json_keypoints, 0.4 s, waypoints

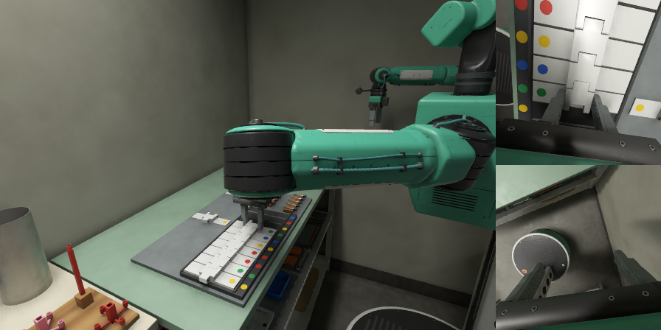R 361 -451 267, 0 0 -100, 0 -100 0, 110. L 519 307 43, 0 0 -100, 98 17 0, 41. Base. Camera 84 869 465, 59 -75 -30, -79 -61 -4
{"right": {"points": [360.7, -451.1, 386.9, 360.5, -385.8, 267.1, 360.6, -515.8, 266.7]}, "left": {"points": [519.6, 307.1, 163.5, 549.6, 312.8, 43.5, 489.3, 302.2, 43.5]}, "base": [0.0, 0.0, 0.000]}

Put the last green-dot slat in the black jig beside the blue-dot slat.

{"right": {"points": [360.9, -451.6, 386.5, 360.7, -386.3, 266.6, 360.8, -516.3, 266.4]}, "left": {"points": [518.7, 308.3, 162.7, 555.5, 314.5, 42.8, 482.5, 301.4, 42.6]}, "base": [0.0, 0.1, 0.000]}
